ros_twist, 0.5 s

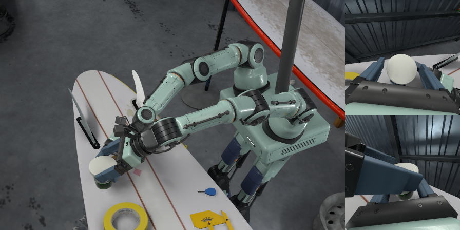R 692 230 1057, 77 61 -17, 62 -79 0, 64. L 693 235 1097, 71 -32 -63, -43 -90 -2, 94. Camera 889 1076 2061, -32 -67 -67, -92 39 5

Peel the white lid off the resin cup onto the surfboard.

right_twist: {linear: {x: 0.000, y: 0.000, z: -0.006}, angular: {x: 0.00, y: 0.00, z: 0.00}}
right_gripper: {position: 0.055}
left_twist: {linear: {x: -0.001, y: 0.001, z: 0.008}, angular: {x: -0.04, y: -0.07, z: 0.00}}
left_gripper: {position: 0.072}
